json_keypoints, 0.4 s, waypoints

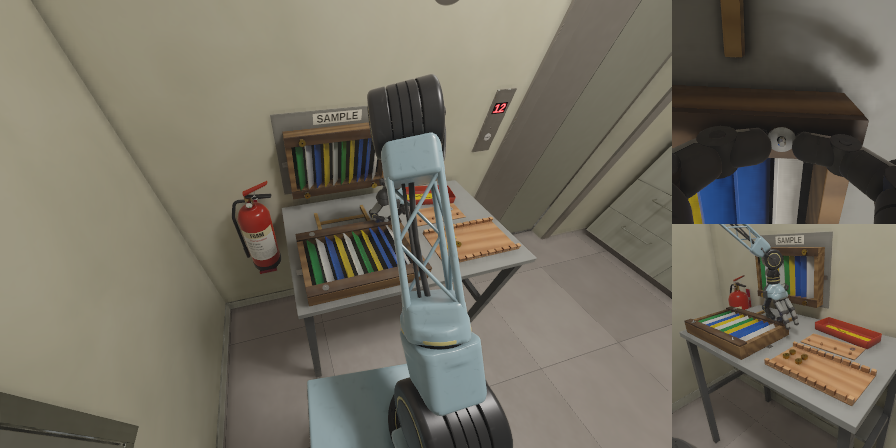R 751 -137 65, 1 0 -100, 10 -99 0, 14, tips 0 -22 158, 30 100 174, 0 16 160, -30 100 174. Base. Camera 21 191 795, 71 -10 -70, -15 -99 0
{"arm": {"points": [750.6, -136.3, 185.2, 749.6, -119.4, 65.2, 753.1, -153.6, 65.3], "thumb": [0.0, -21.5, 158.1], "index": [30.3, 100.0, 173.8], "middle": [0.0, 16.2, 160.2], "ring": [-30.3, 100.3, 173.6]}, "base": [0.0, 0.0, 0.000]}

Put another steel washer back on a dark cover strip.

{"arm": {"points": [750.1, -136.2, 183.3, 749.2, -120.2, 63.3, 752.5, -152.5, 63.4], "thumb": [0.0, -21.5, 157.6], "index": [30.3, 100.3, 173.2], "middle": [0.0, 16.2, 159.7], "ring": [-30.3, 100.1, 173.7]}}
